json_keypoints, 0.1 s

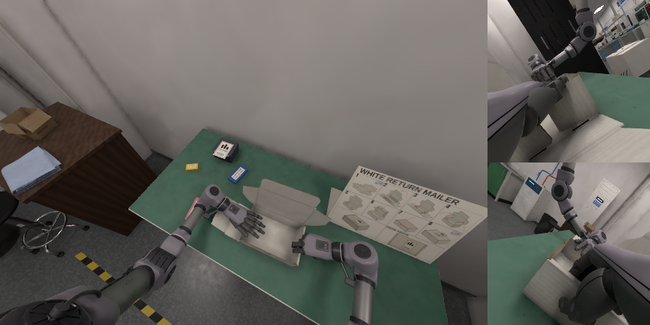R 407 -130 901, -5 34 -94, -15 93 34, 10, tips 15 36 122, 22 62 125, 5 60 124, -12 43 56, -28 40 51. L 394 113 858, -14 -47 -87, 3 88 -48, 26, tips 50 -106 74, 30 -140 101, 5 -154 102, -20 -144 98, -45 -124 83. Base. Camera 226 32 1649, 52 25 -81, 44 -90 0
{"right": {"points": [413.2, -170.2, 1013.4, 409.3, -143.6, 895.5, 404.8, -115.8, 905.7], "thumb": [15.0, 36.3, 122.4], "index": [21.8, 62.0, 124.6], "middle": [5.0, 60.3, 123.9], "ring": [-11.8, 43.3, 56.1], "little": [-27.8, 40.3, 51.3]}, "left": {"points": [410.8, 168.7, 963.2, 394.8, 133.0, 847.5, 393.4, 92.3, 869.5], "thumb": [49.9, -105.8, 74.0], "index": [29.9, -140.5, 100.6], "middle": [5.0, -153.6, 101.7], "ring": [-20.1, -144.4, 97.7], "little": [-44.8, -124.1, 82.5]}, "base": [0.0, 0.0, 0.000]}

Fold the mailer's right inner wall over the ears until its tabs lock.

{"right": {"points": [409.3, -150.2, 1013.9, 407.2, -138.5, 894.1, 404.1, -118.9, 897.7], "thumb": [17.0, 43.3, 120.4], "index": [21.8, 58.2, 123.9], "middle": [5.0, 56.6, 122.3], "ring": [-11.7, 43.4, 56.0], "little": [-27.6, 40.3, 51.2]}, "left": {"points": [407.9, 168.4, 956.6, 391.0, 134.2, 840.4, 389.8, 92.4, 862.5], "thumb": [50.9, -104.7, 75.0], "index": [30.7, -142.7, 97.5], "middle": [5.0, -152.8, 101.8], "ring": [-20.4, -144.2, 98.2], "little": [-43.8, -121.1, 86.5]}}
